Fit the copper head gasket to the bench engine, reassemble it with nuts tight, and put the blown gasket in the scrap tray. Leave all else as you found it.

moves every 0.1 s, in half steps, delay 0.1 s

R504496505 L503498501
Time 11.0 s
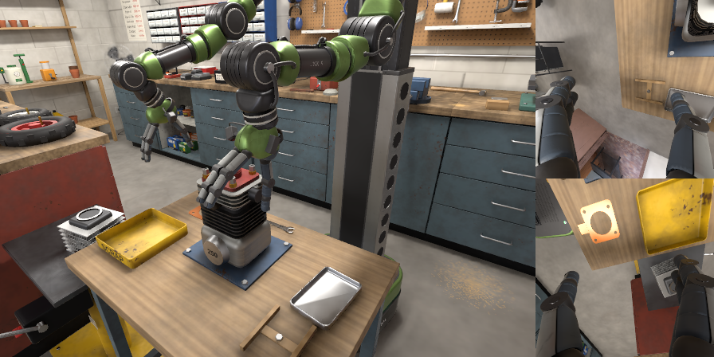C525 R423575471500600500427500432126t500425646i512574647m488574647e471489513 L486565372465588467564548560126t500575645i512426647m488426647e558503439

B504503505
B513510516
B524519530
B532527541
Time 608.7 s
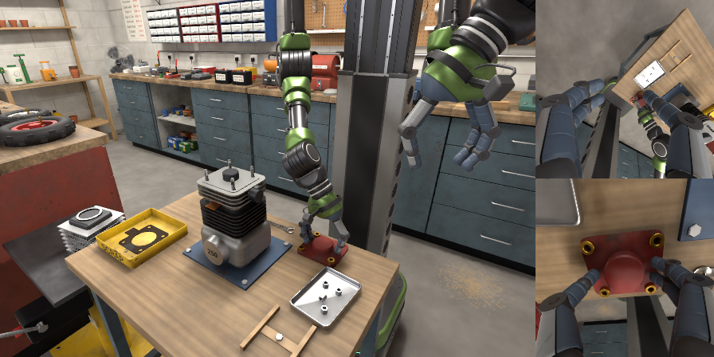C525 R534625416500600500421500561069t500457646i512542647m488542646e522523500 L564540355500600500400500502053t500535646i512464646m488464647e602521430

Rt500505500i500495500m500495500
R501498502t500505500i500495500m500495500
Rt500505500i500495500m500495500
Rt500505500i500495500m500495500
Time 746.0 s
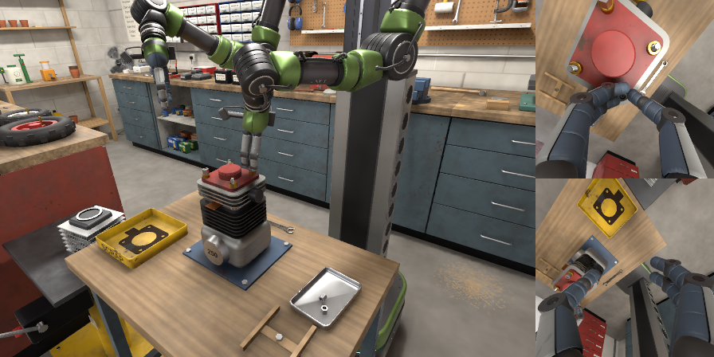C525 R431536458500600500472500596070t500455645i512543647m488543646e494517514 L489568421485599502513500599005t500513645i512494644m488487646e572512443

L500498504501382493500i500494501
L498498505503374492500t500501500i500498500m500499500
L496498502506370493500
L497498499508370494500i500501500
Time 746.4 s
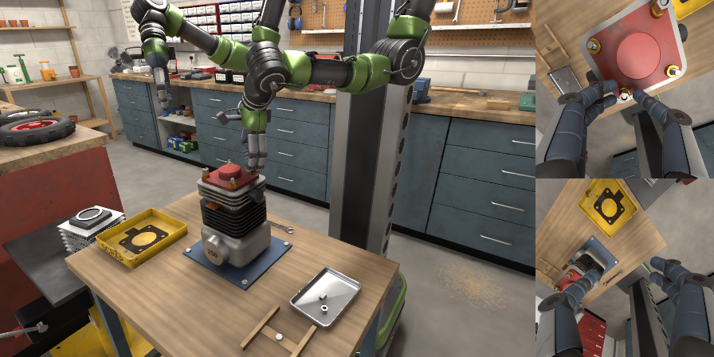C525 R431535458500600500472500596070t500455645i512543647m488543646e494517514 L488568421491599494456501590021t500520646i512482647m488482646e579516447

L497498497509370496500t500499500
L498498496510376498500
L499496498507410501500
hold
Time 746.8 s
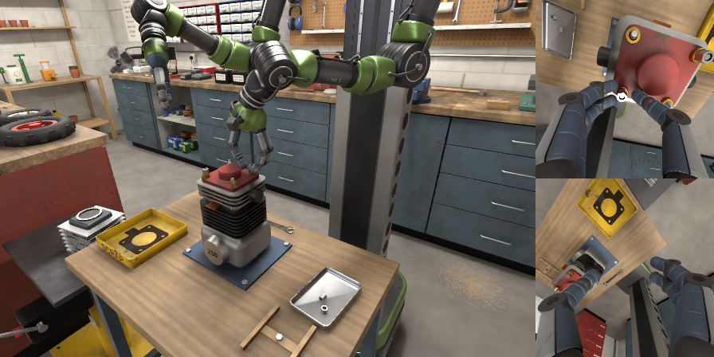C525 R431535458500600500472500596070t500455645i512543647m488543646e494517514 L488568421499600496408501538017t500517645i512483647m488482646e584518452

L497496497
Lt500504501
Lt500505501
Lt500506501
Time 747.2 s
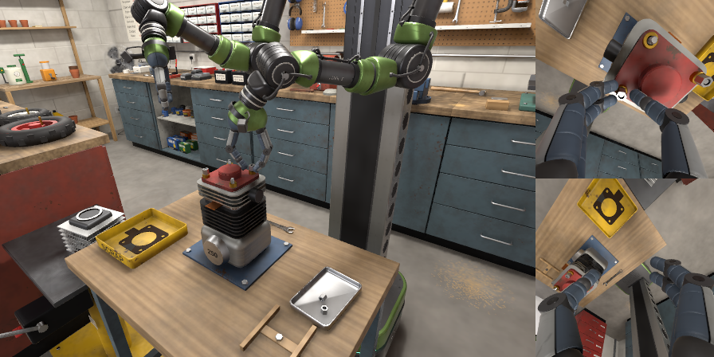C525 R431535458500600500472500596070t500455645i512543647m488543646e494517514 L488568421499600497401500517015t500515645i512483647m488482646e585519453

Lt500507501
L500494496500478500500t500498501i500505500m500505500
L500494496504442500500
L500494494506426500500t500497501i500505500
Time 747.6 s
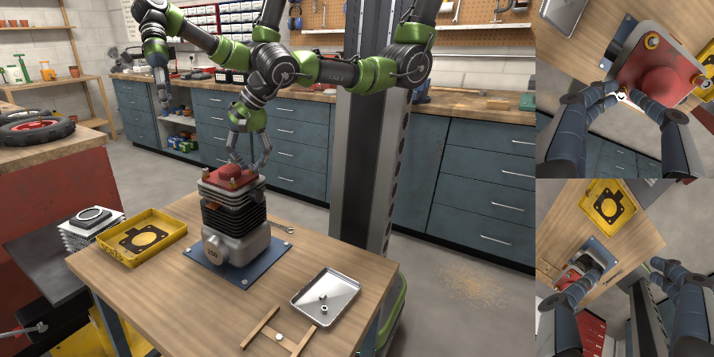C525 R431535458500600500472500596070t500455645i512543647m488543646e494517514 L488568420500600497401500512012t500514645i512485647m488484647e585519453

L501496497504444500500t500496501i500505500m500500499
Lt500496500i500505500m500501499
L503498501500494500500t500495500i500505500
L503498503498526501500t500495500i500506500m500502500
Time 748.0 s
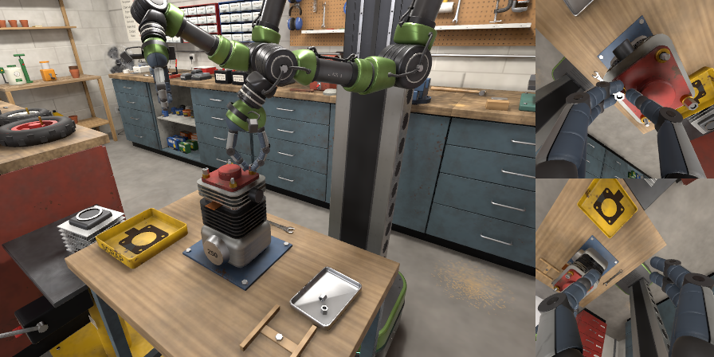C525 R431535458500600500472500596070t500455645i512543647m488543646e494517514 L488567420500600500402500482006t500509646i512490647m488482647e586519454

L502498504494568500500t500499499i500502499m500503499
L504498505491606499500t500495497i500504498m500507498
L504500505490628502500t500492495i500504497m500509497
L505498507491636504500t500491495i500505497
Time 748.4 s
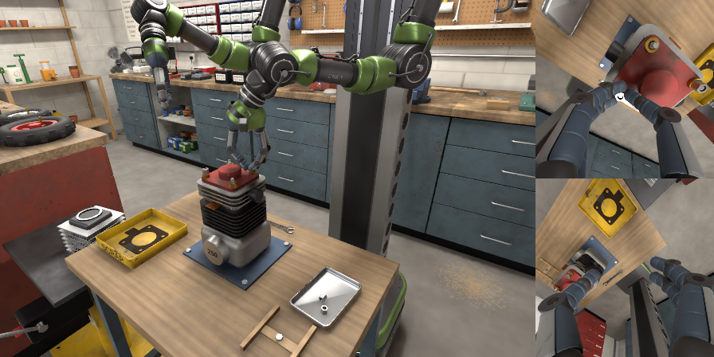C525 R431536458500600500472500596070t500455645i512543647m488543646e494517514 L488567420500600496402501520001t500508645i512495646m488484647e585519453

L507498506492638508500t500490495i500505498m500508497
L510498504493638509500t500489495i500505498
L511498500495638509500i500504498
L512498497498638510500
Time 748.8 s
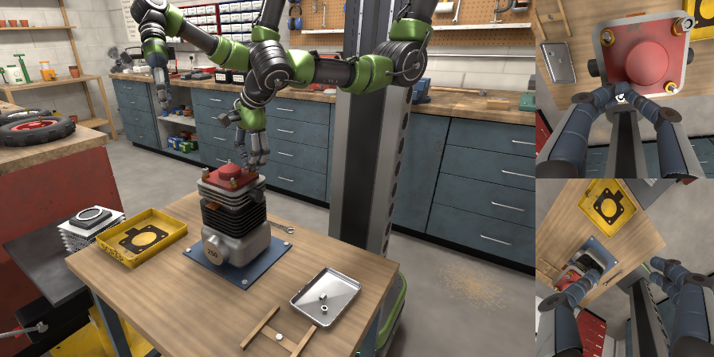C525 R431536458500600500472500596070t500455645i512543647m488543646e494517514 L488567421492599494443501582000t500507645i512498644m488485646e581517449

L512498493498638510500
L512498493501614508500
L510498492502574504500
Lm500506498
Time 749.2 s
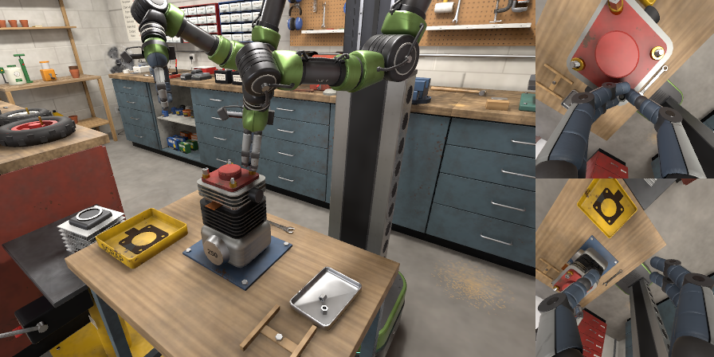C525 R431535458500600500472500596070t500455645i512543647m488543646e494517514 L489567422484599501511500599000t500508645i512499644m488486646e573513444

hold
hold
hold
L505498491497496499500t500490495i500502499m500504498
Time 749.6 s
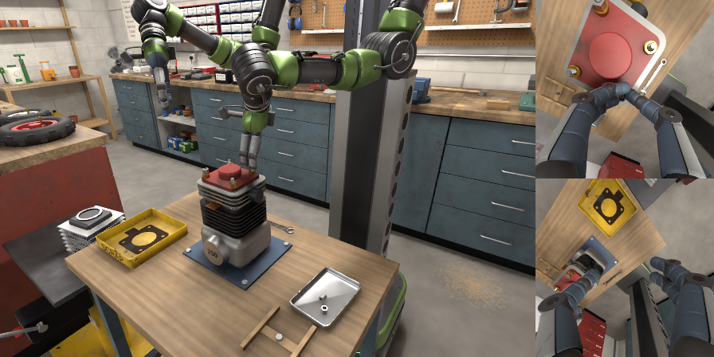C525 R431535458500600500472500596070t500455645i512543647m488543646e494517514 L489567422484599504521499598000t500508645i512499644m488486646e571511443

L505498491497492499500t500497499i500501500m500501500
L506500493497480499500t500501500i500499500m500499500
L504500494498466496500t500501500i500497500m500498500
L503500497500434494500t500502499i500496500m500496500
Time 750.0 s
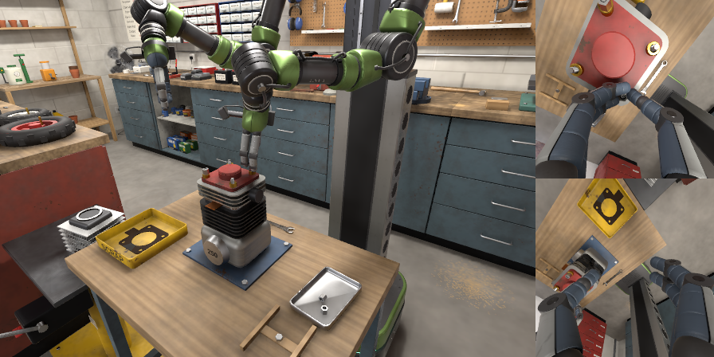C525 R431535458500600500472500596070t500455645i512543647m488543646e494517514 L489567421484599502515500599002t500512646i512499643m488486646e571512443

L500500500501404491500t500502499i500495500m500495500
L499500503502382490500t500506499i500489502m500495500
L499498503502372490500t500506499i500489502m500498500
L498498501505370491500i500491503m500502501
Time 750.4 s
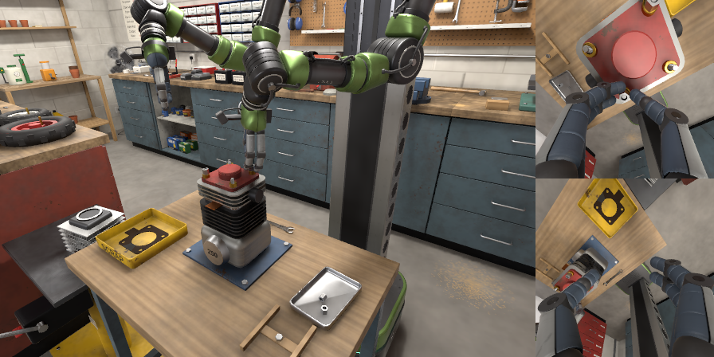C525 R431535458500600500472500596070t500455645i512543647m488543646e494517514 L488567421490599496465500594014t500517645i512490644m488480646e576514446

L497498499507370495500t500501500
L497498497507370497500i500497501
L498498496508376499500m500501500
L499496498506410500500
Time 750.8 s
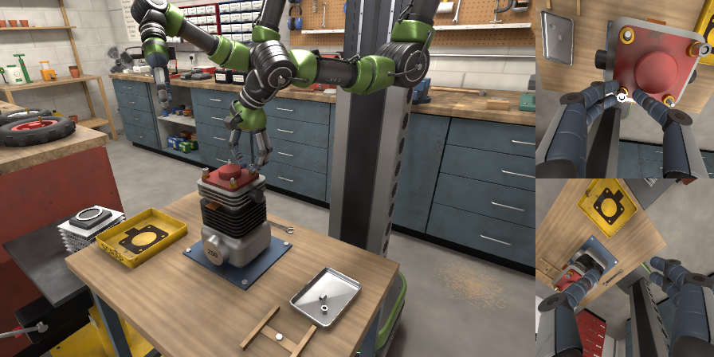C525 R431535458500600500472500596070t500455645i512543647m488543646e494517514 L488568421499600495411501546018t500519645i512484647m488483647e583517451

Lt500501501i500499500
hold
Lt500504502
Lt500505502
